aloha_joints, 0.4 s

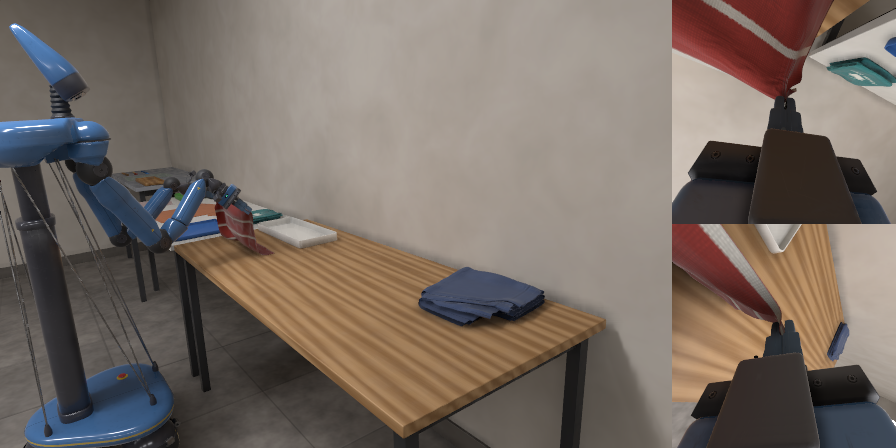R joints -15 26 112 -32 -98 -62, 641 -184 213, 65 -36 -67, 58 -33 74, 4. L joints -5 11 125 -7 -70 -160, 637 192 221, 92 3 -40, -13 96 -23, 2. Torso joints 594. Base. Camera -123 -2041 628, 53 81 -24, 83 -56 -5
[-0.086, 0.194, 2.177, -0.116, -1.215, -2.795, 0.02, -0.265, 0.458, 1.960, -0.555, -1.719, -1.082, 0.05, 0.594, 0.000, 0.000, 0.000]

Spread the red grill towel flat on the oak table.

[-0.097, 0.036, 2.229, -0.135, -1.083, -2.768, 0.00, -0.292, 0.324, 2.039, -0.582, -1.671, -1.035, 0.00, 0.594, 0.000, 0.000, 0.000]
